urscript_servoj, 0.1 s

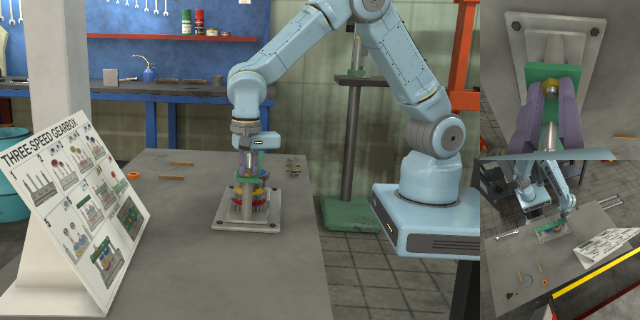R joints -23 33 -2 99 -13 55 80, 543 189 141, 0 0 -100, 97 26 0, 16. Torso joints 513. Base. Camera 494 1226 448, 6 -96 -26, -100 -6 2
servoj([-0.3981, 0.5782, -0.0380, 1.7356, -0.2220, 0.9675, 1.3915])
rq_move(199)
set_torso([0.513])
set_base([0.000, 0.000, 0.0000])

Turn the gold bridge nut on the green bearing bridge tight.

servoj([-0.4956, 0.5803, -0.1874, 1.7441, -0.1163, 0.9698, 1.8138])
rq_move(227)
